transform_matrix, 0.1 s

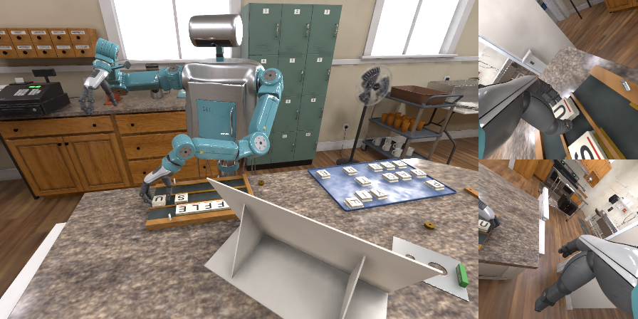R 421 -342 314, 0 0 -100, 100 0 0, 96, tips 15 -12 123, 21 106 124, 4 106 125. L 546 -35 42, 11 3 -99, -49 87 -2, 39, tips 15 -19 124, 21 -74 125, 4 -74 125. Base. Camera 1033 458 542, -82 -31 -48, -35 94 -1
right matrix: -0.001 1.000 0.002 0.421 1.000 0.001 0.000 -0.342 0.000 0.002 -1.000 0.314; gripper: 0.096; thumb: 0.015 -0.012 0.123; index: 0.021 0.106 0.124; middle: 0.004 0.106 0.125
left matrix: -0.864 -0.492 0.110 0.546 -0.491 0.870 0.034 -0.035 -0.112 -0.025 -0.993 0.042; gripper: 0.039; thumb: 0.015 -0.019 0.124; index: 0.021 -0.074 0.125; middle: 0.004 -0.074 0.125
base: 0.000 0.000 0.000

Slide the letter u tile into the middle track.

right matrix: -0.001 1.000 0.003 0.421 1.000 0.001 0.000 -0.342 0.000 0.003 -1.000 0.314
left matrix: -0.865 -0.492 0.102 0.539 -0.492 0.870 0.029 -0.036 -0.103 -0.025 -0.994 0.038; gripper: 0.024; thumb: 0.016 -0.031 0.122; index: 0.020 -0.066 0.124; middle: 0.004 -0.070 0.124
